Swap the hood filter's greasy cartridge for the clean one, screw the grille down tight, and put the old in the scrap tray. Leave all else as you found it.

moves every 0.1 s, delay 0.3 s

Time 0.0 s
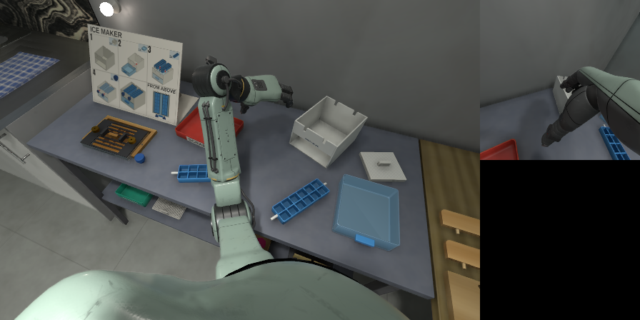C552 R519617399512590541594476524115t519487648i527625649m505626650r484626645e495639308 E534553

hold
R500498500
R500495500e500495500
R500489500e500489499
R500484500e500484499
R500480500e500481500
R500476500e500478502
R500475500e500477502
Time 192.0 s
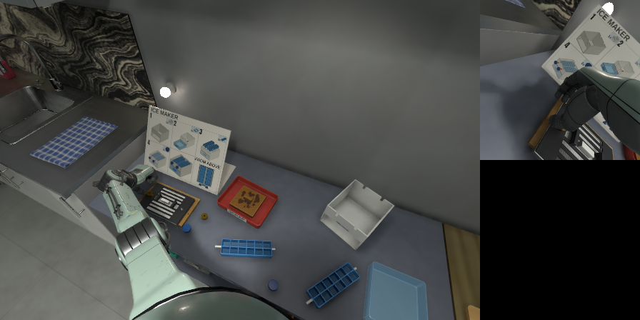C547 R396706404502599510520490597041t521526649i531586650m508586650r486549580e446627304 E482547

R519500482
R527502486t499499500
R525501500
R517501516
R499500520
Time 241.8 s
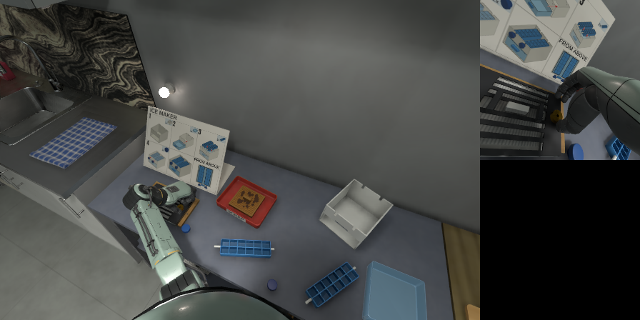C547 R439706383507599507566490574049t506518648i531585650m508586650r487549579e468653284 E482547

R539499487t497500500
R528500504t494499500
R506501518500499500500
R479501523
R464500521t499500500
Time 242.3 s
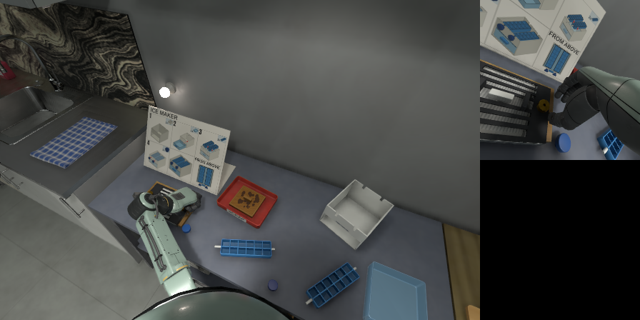C547 R448706375507599508567489574040t523527649i531585650m508586650r487549579e474659275 E482547

R469498514
R479497507t518498502
R489498491t524507502
R502501475t516511500
R523501475500500500500t504504500
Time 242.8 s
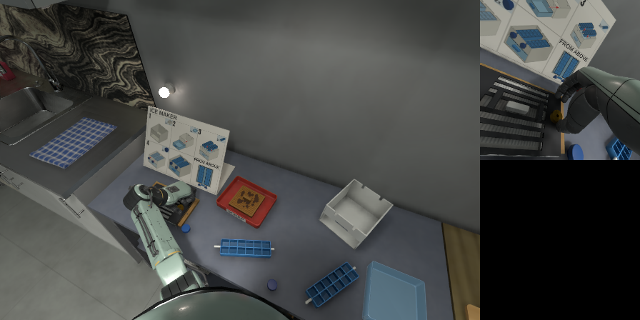C547 R439706383507599508565490575049t505517648i531585650m508586650r487549579e468654283 E482547

R538499487t497501500
R528500504t494499500
R506501518
R480501523500499500500
R464500521500499500500
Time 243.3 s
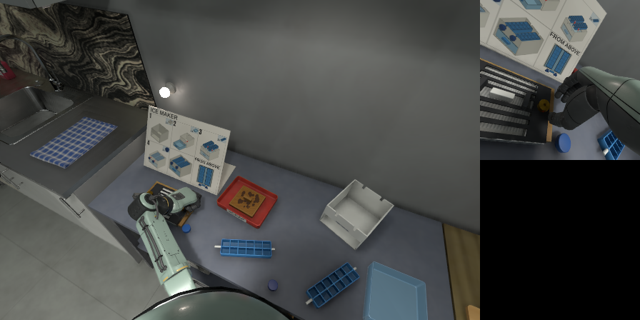C547 R448706375507599509566489575039t522528649i531585650m508586650r487549579e474659274 E482547

R469498514
R479497507
R486498491t527503503
R499501475t521510500
R523501475500500500500t507504500
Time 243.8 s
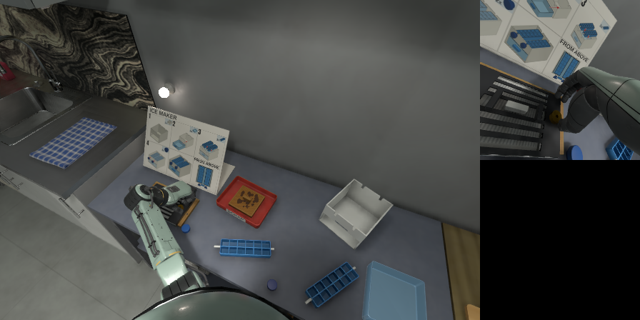C547 R439706383507599507564490576048t501519647i531585650m508586650r487549579e468654283 E482547

R540499487t497501500
R531500504t493500500
R507501518
R479501524
R463500521
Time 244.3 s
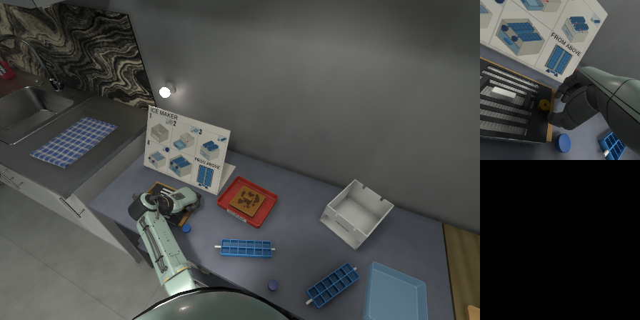C547 R448706375506599509564489576040t523527649i531585650m508586650r487549579e475659274 E482547

R469498513501499500500
R479497507
R490498492t524508502
R502502474t516511500
R523501474500500501500t504503500
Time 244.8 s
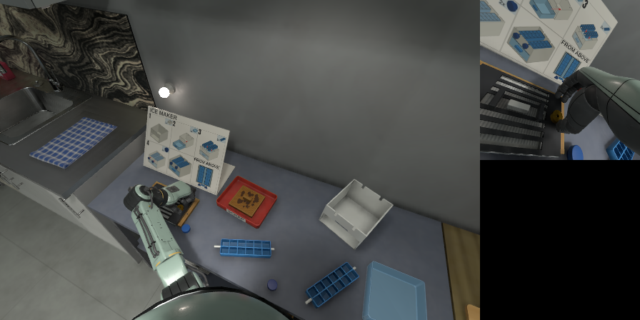C547 R438706383507599508563490577049t506517648i531585650m508586650r487549579e468654283 E482547

R539498487t497500500
R529499504t494499500
R506501518
R480502524t498499500
R464501521500499499500
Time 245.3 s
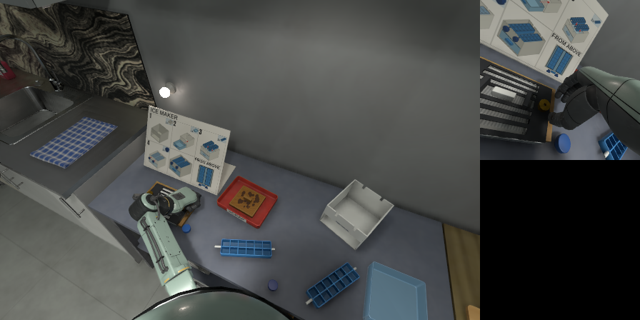C547 R448706375506599509563490577039t522528649i531585650m508586650r487549579e475659274 E482547

R469498514
R479497507t518498502
R486498494t524507502
R495501479t516511500
R513501474500500500500t504504500
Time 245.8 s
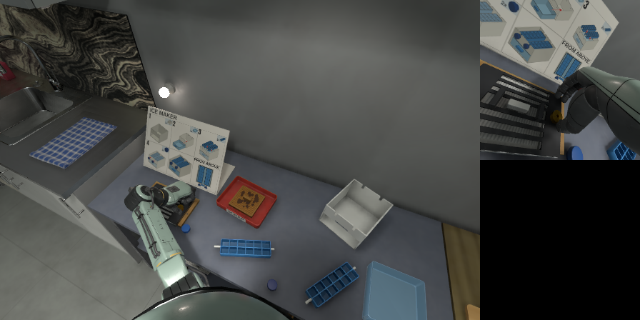C547 R438706383506599508562490578050t505517648i531585650m508586650r487549579e469654282 E482547

R529498480t497501500
R523499489
Rt496499500
hold
hold
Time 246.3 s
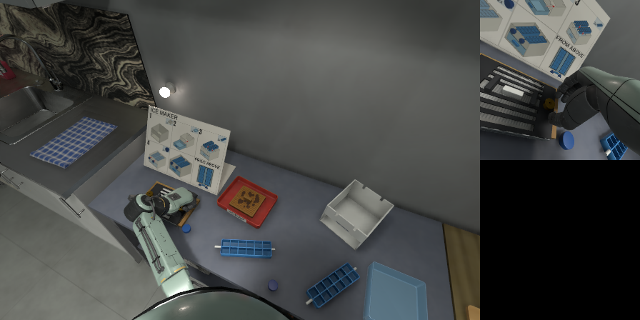C547 R444706374506599509562489578039t522528649i531585650m508586650r487549579e474659274 E482547

R509500511
R513500521
R492501524
R469500522
R469499515
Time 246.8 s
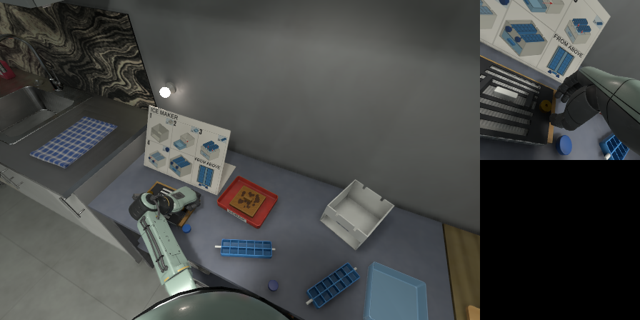C547 R447706377506599509562489578040t520527649i531585650m508586650r487549579e475659274 E482547

R478498507t518500502
R488498491t524508502
R502500474t516511500
R524501475t503503500
R539499487t497500500
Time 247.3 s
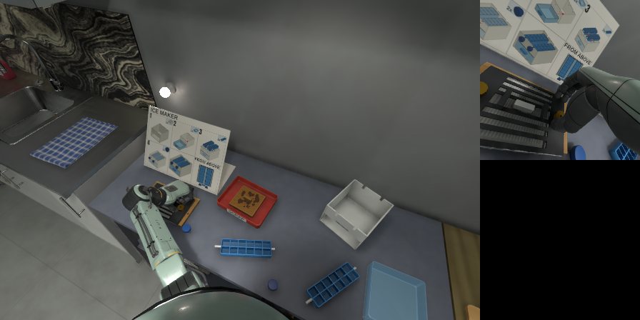C547 R438706383507599509562489578045t517522649i531585650m508586650r487549579e469654282 E482547

R528500504
R505501518t496499500
R480501523
R464500521
R469498514
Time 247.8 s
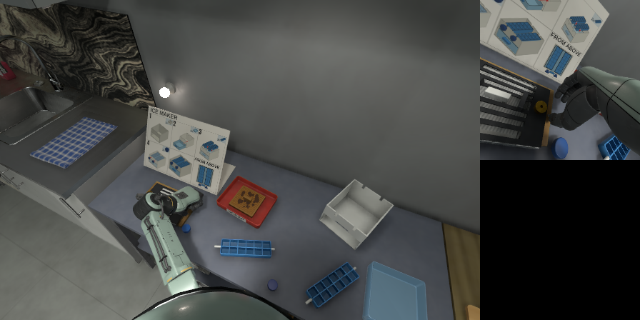C547 R448706377506599509562489578039t521527649i531585650m508586650r487549579e476660273 E482547

R479497507t518499502
R490498491t524508502
R503501474t516511499
R523501475t504504500
R538499487t497500500
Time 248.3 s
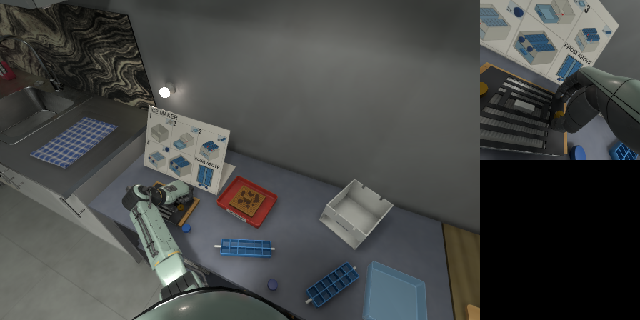C547 R437706384506599508561489578049t512518649i531585650m508586650r487549579e468654283 E482547

R528500504t494499500
R507501518
R480501523
R464500521
R469498514t506499501
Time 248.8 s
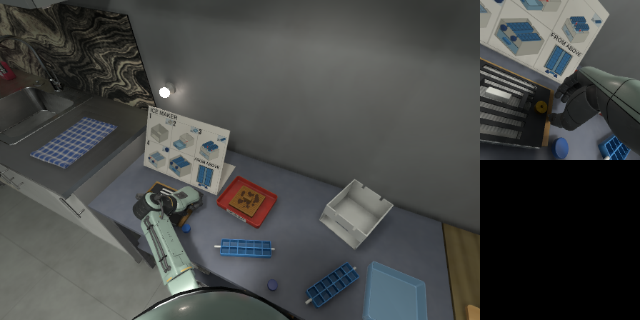C547 R448706377506599509562489578040t521527649i531585650m508586650r487549579e476659274 E482547

R479497506
R486498491t527504503
R499500476t520511500
R523501475t506505500
R540499487t497501500
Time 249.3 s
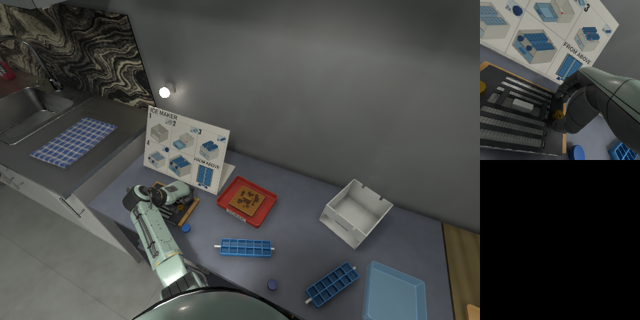C547 R438706383506599508561490578049t508517648i531585650m508586650r487549579e468654283 E482547

R530500504t494499500
R506501518t495499500
R479501523
R464500521
R470498514
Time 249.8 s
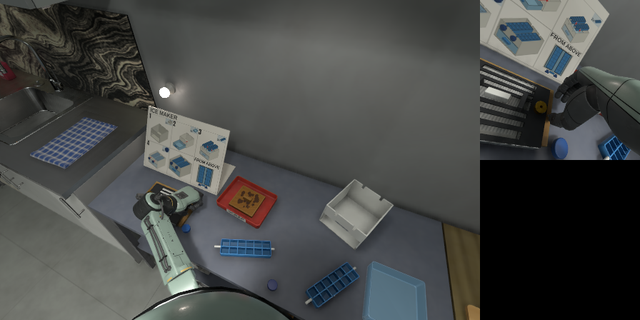C547 R448706378506599509562490578040t521527649i531585650m508586650r487549579e476660274 E482547

R480497507t519500502
R490498491t524509502
R502502474t515512499
R523501474t503504500
R539499486t497500500
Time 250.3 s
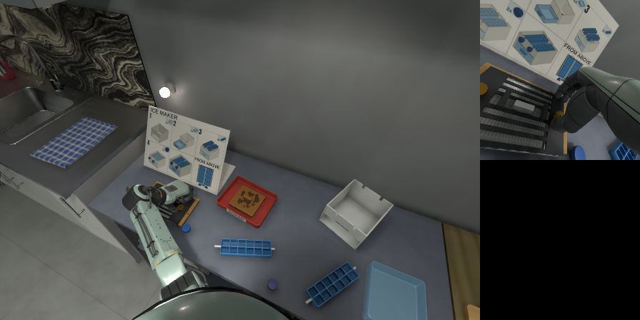C547 R437706384506599508561489578049t513518649i531585650m508586650r487549579e468654283 E482547

R529500504t494498500
R506501518
R479501524
R464500521
R470498514
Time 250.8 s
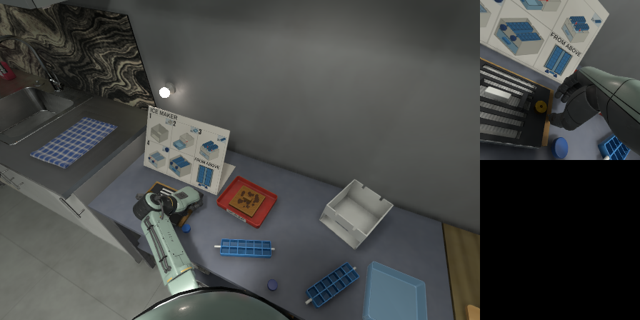C547 R448706377506599509562489578040t521527649i531585650m508586650r487549579e476660273 E482547

R479497507t518499503
R489498491t524509502
R502501474t515511500
R524501475t503504500
R539499487t497500500
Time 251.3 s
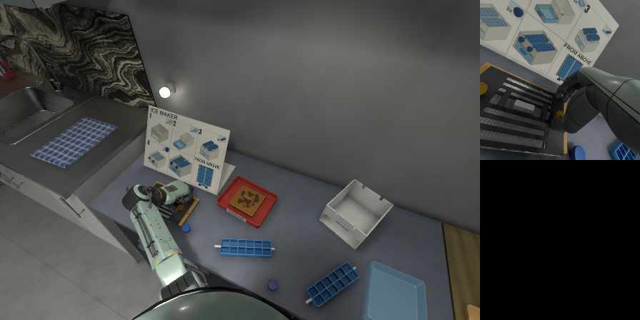C547 R437706383506599509562489578045t517522649i531585650m508586650r487549579e469654283 E482547

R529500504t494499500
R506501518
R480501523
R464500521
R469498514
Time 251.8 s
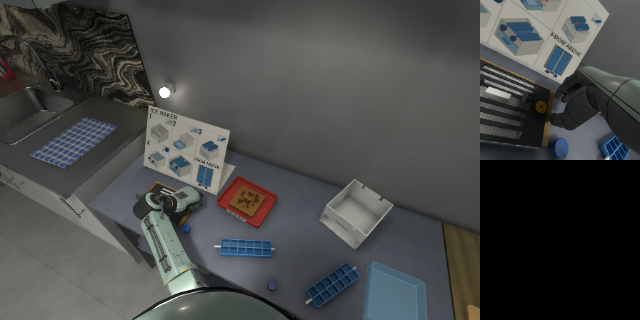C547 R448706376506599509562489578039t521527649i531585650m508586650r487549579e476660274 E482547

R479497507
R483498493t524503503
R492500480t524511500
R514501475t508505500
R530499480t499501500
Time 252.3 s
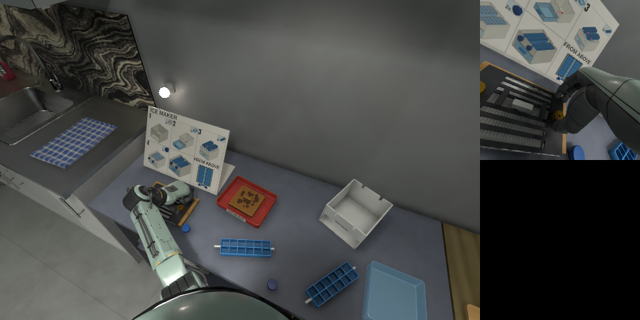C547 R437706383506599509561489578047t513520649i531585650m508586650r487549579e468654283 E482547

R524499489t494499500
Rt495499500
hold
hold
R500500499
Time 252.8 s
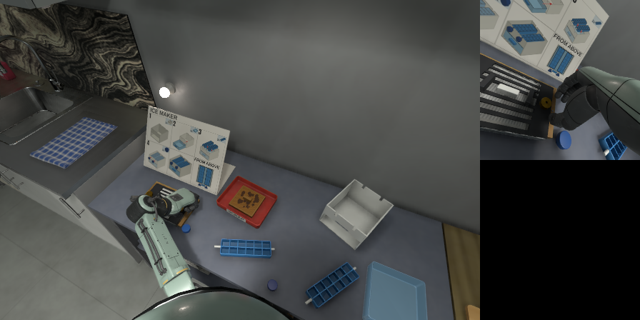C547 R444706374506599509562489578040t521527649i531585650m508586650r487549579e474659273 E482547

hold
R501500499
R500500499
hold
hold
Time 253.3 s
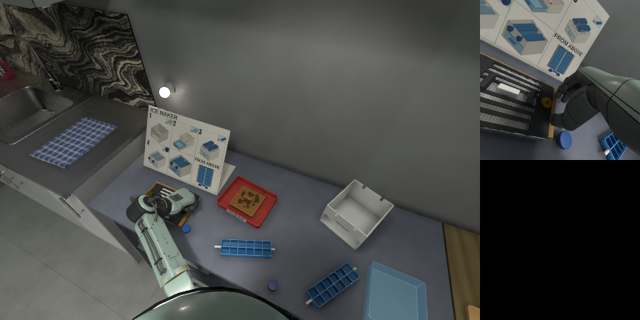C547 R444706374506599509562489578040t520527649i531585650m508586650r487549579e475659273 E482547

R501500500
hold
R504500506
R512500516
R503500523
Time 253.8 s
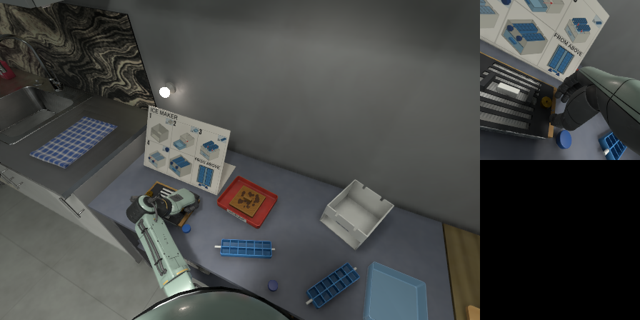C547 R445706373506599509562489578040t520527649i531585650m508586650r487549579e475659272 E482547

R478500523
R468499518
R475498512t511501501
R485498500t520507501
R497500480t515513500
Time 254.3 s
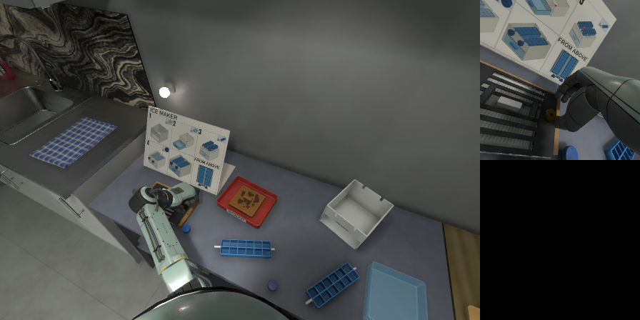C547 R442707382507599507562490578043t505524647i531585650m508586650r487549579e471656279 E482547

R514501471t505506500
R534499479t498501500
R535500496t495498500
R517501512
R492501522
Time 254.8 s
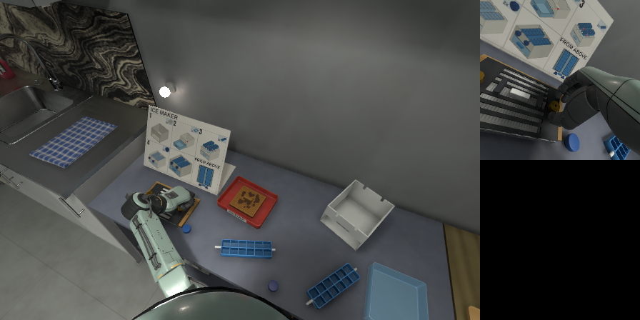C547 R442706375506599509562489578038t524529649i531585650m508586650r487549579e472657275 E482547

R470500523
R466499517
R475498511t512499501
R484497499t521503502
R493499482t525510502
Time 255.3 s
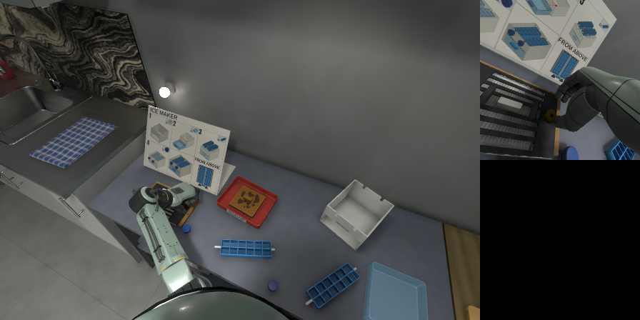C547 R442707382507599507562490578040t503527647i531585650m508586650r487549579e472656279 E482547

R512502473t515509500
R534500480t502502500
R537499495t495499500
R518500511t493498500
R492501521t495499500
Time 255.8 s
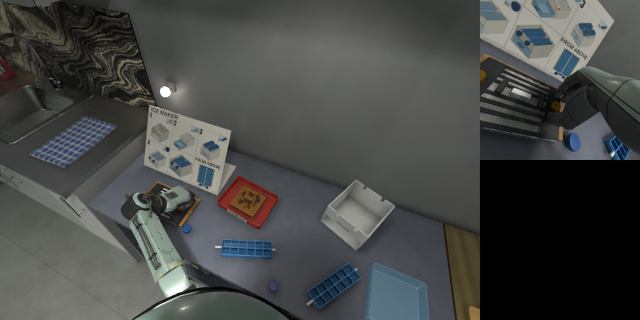C547 R440707376507599509562489578039t526528649i531585650m508586650r487549579e473657275 E482547

R469501523
R466499517
R476498511t513498501
R482498500t520498503
R482499485t525499503
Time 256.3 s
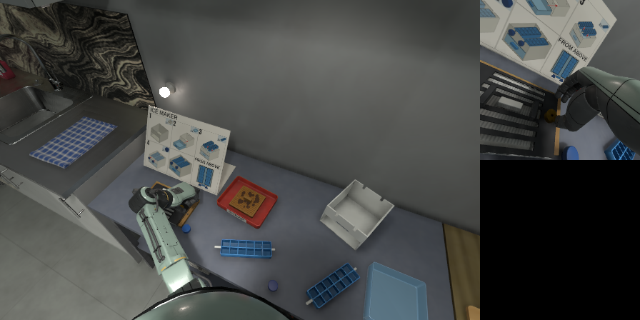C547 R443707382507599507562490578038t503529646i531585650m508586650r487549579e472656279 E482547

R486501482499501503500t524503504i500496500m500496500
R501506490493501505500t508505500i500498499m500498499
R510504498492493506500t501512498i499495499m500495498r500500498
R509501501496478503500t500520495i499491498m499491497r500500496
R504500500499468501500t501524493i499489498m499489497
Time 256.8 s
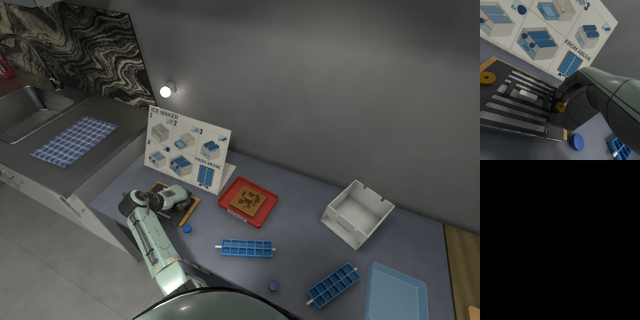C547 R437707377504600506561493579037t521528649i531584650m508584650r487549579e471656278 E482547

R500500499500466500500r500500497
R500499501501467500500t500520494i499492498m500494499r500500497
R501499502501469501500t496491502i500504501m501507503r500500504
R502499502501470501500t495489503i500505502m501508504
R501499501501470500500t493488502i500506502m501509503r500500505
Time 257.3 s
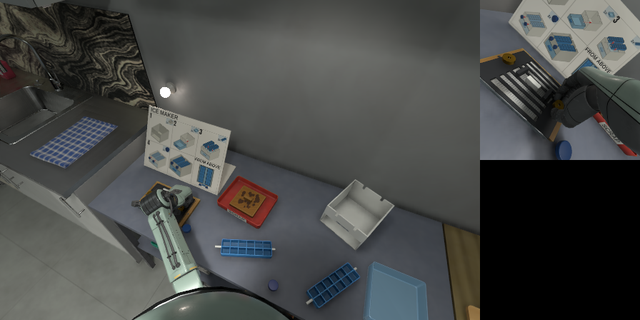C547 R439708377500600500524500597018t523539647i531577649m507575647r487549575e479660273 E482547

R500500500500475500500t497494501i500502501m500503501
R499500500500487501500t500500499m500499499
Rt501502499i501499499
Rt502503499m500498499
Rt501504500i501496500m500497500
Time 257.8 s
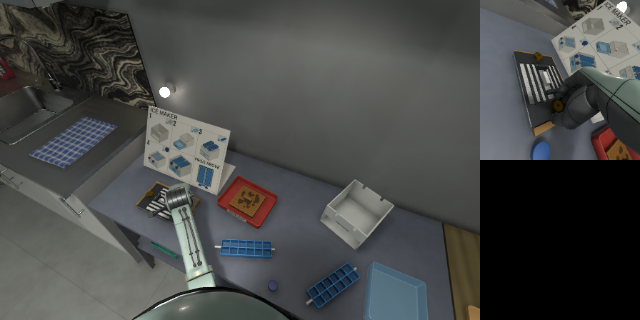C547 R439708377500600500470500595035t518529649i530581651m508583651r487549579e485662271 E482547

Rt501504500m500495500
Rt500504500i500496500m500495500
Rt500504500i500494500m500495500
Ri500494500m500495500
Rt500499500i499500500m500495500
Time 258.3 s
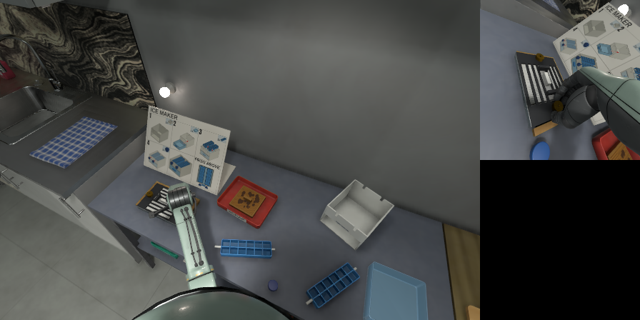C547 R438708377499600500467499594026t519533648i531577650m508579650r487549580e485662271 E482547

Rt500503499i499497499m500499499
Rt501513496i498493497m500495497r500500498
R501500499t502519495i499489497m500493496r500500496
hold
R500500499500505500500t502518495m499492497r500500496
R500500499500516500500t502516496r500500497
R500500500500526499500r500500497
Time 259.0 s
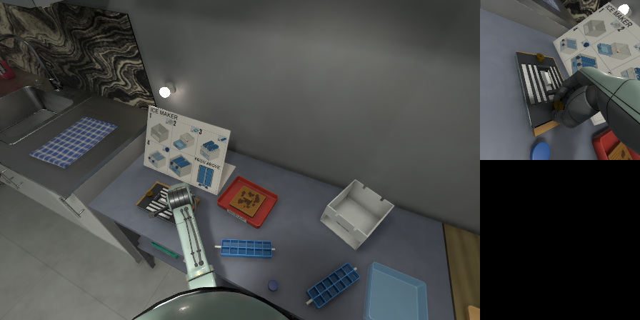C547 R438708377499600500467499594019t519536648i531574650m508574649r487549578e486662271 E482547

R500500500500530499500t503517495r500501497
R500500500500530500500t505518495m500491496r500501497
R501500500500528500500t506519494m500490496r500501497
R501500500500522500500r500501497
R500500500500515500500t508520494i497492497m499489495
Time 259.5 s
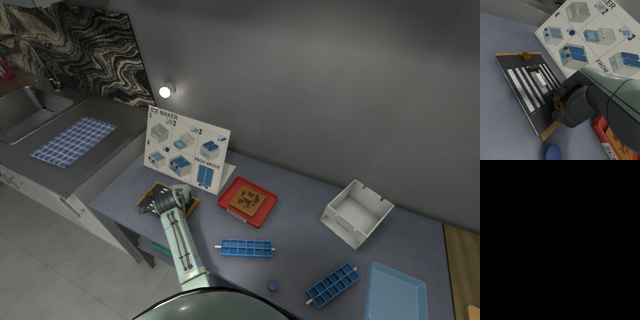C547 R438708377500600501500499600017t517537648i531571650m508575650r487549572e482661270 E482547

Rt509523492i497491496m499487494r500501498
R500499501499502500500r500501499
Rt510523493
Rt511523493i498491497
Rt507515496i499494498m500491497
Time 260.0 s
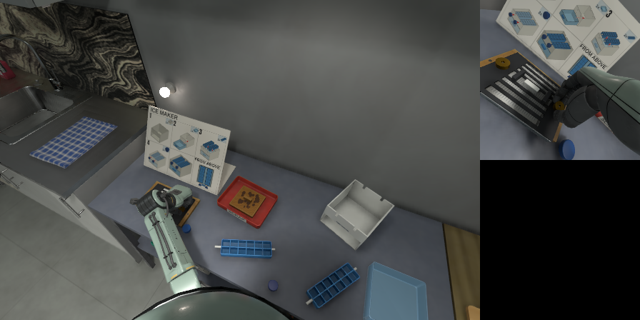C547 R438708377499600501534499594016t515538648i531570649m508575650r487551568e478660273 E482547

Rt502504499i500499499m500498499
Rt500499500i500501500m500501500
hold
Rt501500500i499501500m500501500
Rt501500500i499501500
Rt501497500i500504500m500504500
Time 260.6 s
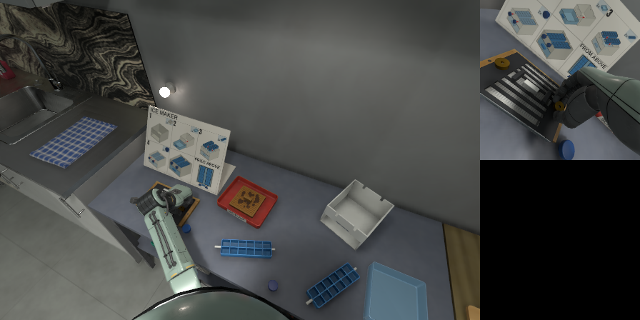C547 R438708377499600500535500594019t514536648i532571649m508576650r487551568e477659274 E482547

Rt501496500i500505500m500505500
Ri500505500m500504500
Rt501499500i500504500m500501500r500499503
R501501499500498500500t503500501i500503501r500498507
R502501499500491500500r500497508
R503500499500483500500t503500501i500502501r500498508
R502500499501475500500t502500500i500501500
